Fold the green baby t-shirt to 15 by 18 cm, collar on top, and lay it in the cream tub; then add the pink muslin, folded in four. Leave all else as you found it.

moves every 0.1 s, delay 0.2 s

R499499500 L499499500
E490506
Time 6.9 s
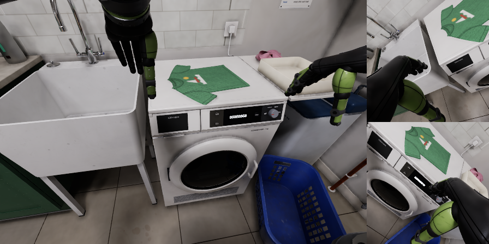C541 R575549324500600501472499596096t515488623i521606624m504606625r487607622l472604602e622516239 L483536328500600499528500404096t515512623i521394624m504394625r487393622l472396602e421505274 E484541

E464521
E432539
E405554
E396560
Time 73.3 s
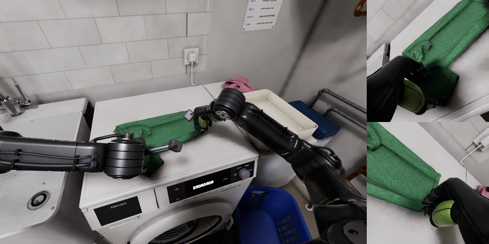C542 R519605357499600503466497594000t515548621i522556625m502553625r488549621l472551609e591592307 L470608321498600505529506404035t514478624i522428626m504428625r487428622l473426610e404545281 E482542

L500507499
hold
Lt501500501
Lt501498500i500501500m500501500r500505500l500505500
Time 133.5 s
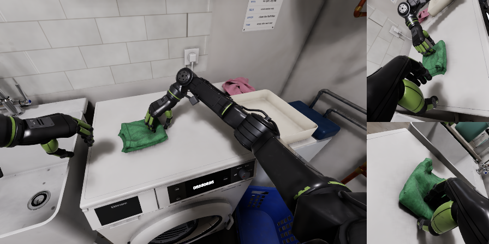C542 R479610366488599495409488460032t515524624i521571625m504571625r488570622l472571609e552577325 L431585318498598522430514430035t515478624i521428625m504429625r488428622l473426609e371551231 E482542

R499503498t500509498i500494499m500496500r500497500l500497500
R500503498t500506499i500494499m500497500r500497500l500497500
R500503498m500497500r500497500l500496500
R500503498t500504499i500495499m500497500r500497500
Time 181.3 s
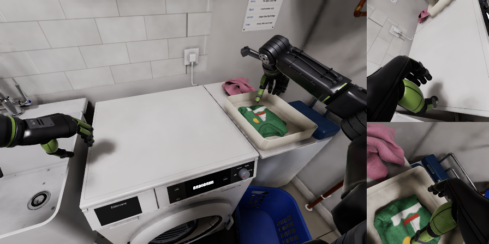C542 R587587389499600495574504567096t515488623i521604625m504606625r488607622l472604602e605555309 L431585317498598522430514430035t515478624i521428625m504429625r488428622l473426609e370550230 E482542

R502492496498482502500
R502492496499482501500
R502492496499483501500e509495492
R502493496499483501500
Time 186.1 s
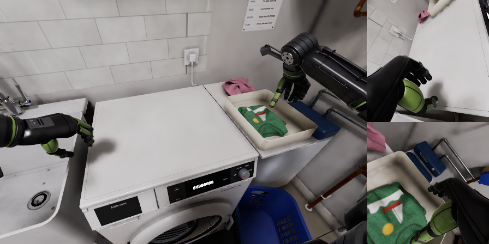C542 R596585376492599494584510554096t515488623i521604625m504606625r488607622l472604602e614554300 L431585318498598522430514430035t515478624i521428625m504429625r488428622l473426609e370550231 E482542

R501506496500511500500
R502505496500510499500
R501505496500509499500
R501506497501508500500
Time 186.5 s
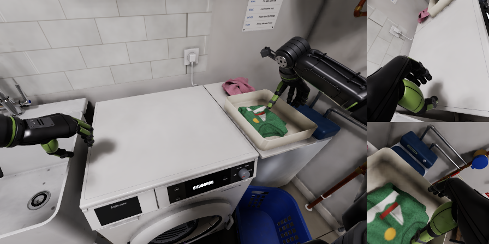C542 R597588374491600496593509536096t515488623i521604625m504606625r488607622l472604602e613555301 L431585318498598522430514430035t515478624i521428625m504429625r488428622l473426609e370550231 E482542

R501506498500507500500
R501506498500506500500
R500506498
R500506498500502500500
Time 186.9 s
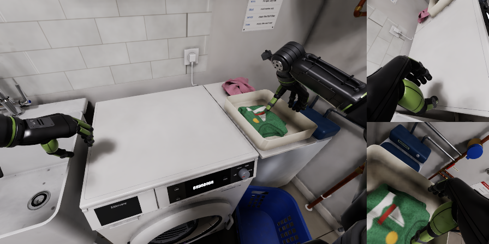C542 R597591374491600497597509524096t515488623i521604625m504606625r488607622l472604602e612556302 L431585318498598522430514430035t515478624i521428625m504429625r488428622l473426609e370550231 E482542

R500507498
R499509499
R500512499
R500514499
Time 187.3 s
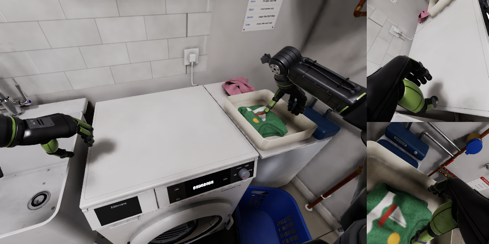C542 R597594373491600498597509521096t515488623i521604625m504606625r488607622l472604602e612557302 L431585318498598522430514430035t515478624i521428625m504429625r488428622l473426609e370550231 E482542

R500515499
R499515499
R499515498
R500513498
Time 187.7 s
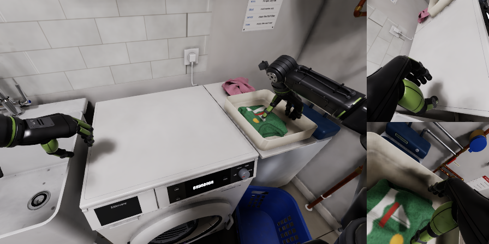C542 R597601373491600498597509521096t515488623i521604625m504606625r488607622l472604602e612559302 L431585318498598522430514430035t515478624i521428625m504429625r488428622l473426609e370550231 E482542

R500510499
R500507499
R499504499e501498499
hold
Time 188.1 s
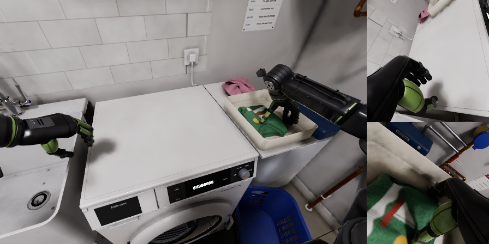C542 R597607373491600498597509520096t515488623i521604625m504606625r488607622l472604602e612561301 L431585318498598522430514430035t515478624i521428625m504429625r488428622l473426609e370550231 E482542

hold
hold
R499498499t500501500i500499500m500499500r500496500l500497501
R498498499t500505502i500497501m500498501r500493500l500495503
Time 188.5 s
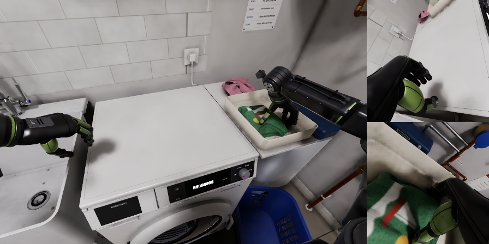C542 R597608373491600498597509521096t515488623i521604625m504606625r488607622l472604602e612560301 L431584318498598522430514430035t515478624i521428625m504429625r488428622l473426609e370550231 E482542

R497499499t500503501i500499500m500496500r500497499l500499501
R497499498t500509502i500501500m500498500r500497499l500498501
R497499498t500514503i500497501m500498500
R497499498t500519503i500494502m500497501r500498500
